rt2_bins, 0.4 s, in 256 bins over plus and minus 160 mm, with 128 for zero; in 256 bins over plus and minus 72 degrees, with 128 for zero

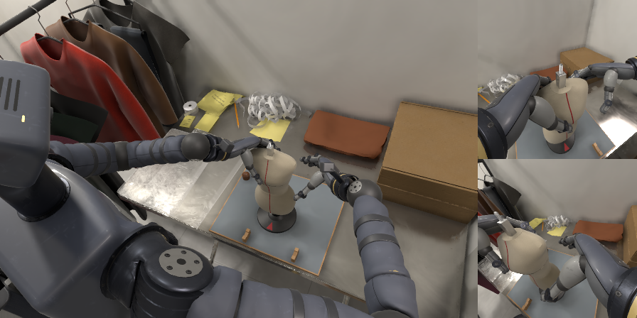R 518 -176 259, -26 71 -66, 94 35 1, 96, tips 15 -18 119, 21 110 122, 4 113 122, -13 113 118, -28 111 98. L 489 -91 288, 11 -59 -80, -99 -2 -12, 85, tips 16 4 125, 21 -97 125, 4 -95 125, -13 -90 121, -28 -104 102. Base. Camera 44 -444 1005, 45 47 -76, 59 -79 -14

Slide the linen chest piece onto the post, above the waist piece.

0 128 128 128 128 128 128 0 128 128 128 128 128 128 128 128 128 128 128 128 128 128 128 128 128 128 128 128 128 39 127 165 130 129 107 127 127 118 128 128 124 128 128 127 127 128 128 128
